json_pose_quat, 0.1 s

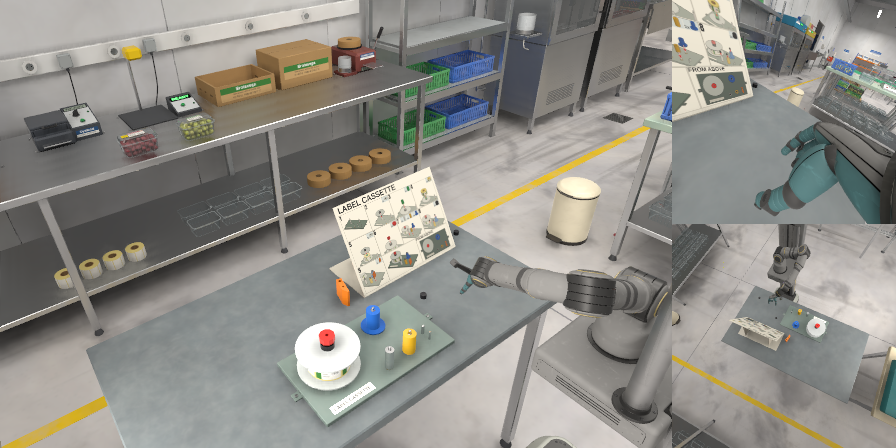R 457 106 68, 41 9 -91, 19 -98 0, 36, tips 13 5 105, 13 72 106, 5 37 63. Base. Camera -258 1069 1062, 69 -47 -55, -59 -81 -4
{"arm": {"position": [0.457, 0.106, 0.068], "rotation": [0.023, -0.972, -0.095, -0.214], "gripper": 0.036, "thumb": [0.013, 0.005, 0.105], "index": [0.013, 0.072, 0.106], "middle": [0.005, 0.037, 0.063]}, "base": [0.000, 0.000, 0.000]}

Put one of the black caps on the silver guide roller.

{"arm": {"position": [0.438, 0.043, 0.061], "rotation": [-0.013, -0.966, 0.053, -0.254], "gripper": 0.029, "thumb": [0.013, 0.013, 0.105], "index": [0.013, 0.068, 0.106]}}
